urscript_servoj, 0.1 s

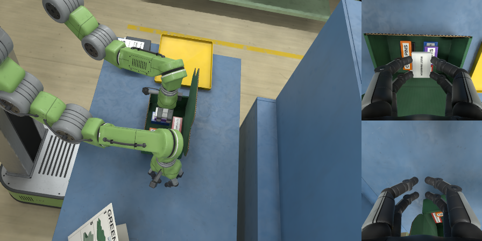R joints 12 21 32 62 126 142 -48, 602 -306 951, 8 0 -100, -94 33 -8, 12, tips 19 -14 146, 18 14 146, -18 15 146, -18 -14 146. L joints -26 34 13 64 121 146 59, 564 -40 933, -1 1 -100, -2 100 1, 35, tips 19 24 146, 18 -26 146, -18 -25 146, -18 25 146. Torso joints 750. Base. Camera 553 -748 2064, 6 52 -85, 98 11 13
servoj([0.2125, 0.3664, 0.5642, 1.0736, 2.1940, 2.4774, -0.8391]) # right
rq_move(230) # right
set_thumb([0.019, -0.014, 0.146]) # right
set_index([0.018, 0.014, 0.146]) # right
set_middle([-0.018, 0.015, 0.146]) # right
set_ring([-0.018, -0.014, 0.146]) # right
servoj([-0.4580, 0.5906, 0.2288, 1.1249, 2.1180, 2.5483, 1.0251]) # left
rq_move(185) # left
set_thumb([0.019, 0.024, 0.146]) # left
set_index([0.018, -0.026, 0.146]) # left
set_middle([-0.018, -0.025, 0.146]) # left
set_ring([-0.018, 0.025, 0.146]) # left
set_torso([0.750])
set_base([0.000, 0.000, 0.0000])

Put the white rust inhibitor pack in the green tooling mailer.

servoj([0.2125, 0.3661, 0.5647, 1.0736, 2.1940, 2.4783, -0.8396]) # right
rq_move(229) # right
set_index([0.018, 0.015, 0.146]) # right
set_ring([-0.018, -0.015, 0.146]) # right
servoj([-0.5154, 0.6777, 0.1536, 1.0738, 2.1978, 2.4508, 1.1581]) # left
rq_move(214) # left
set_thumb([0.019, 0.011, 0.142]) # left
set_index([0.018, -0.006, 0.140]) # left
set_middle([-0.018, -0.006, 0.140]) # left
set_ring([-0.018, 0.006, 0.140]) # left
set_base([0.000, 0.000, -0.0002])
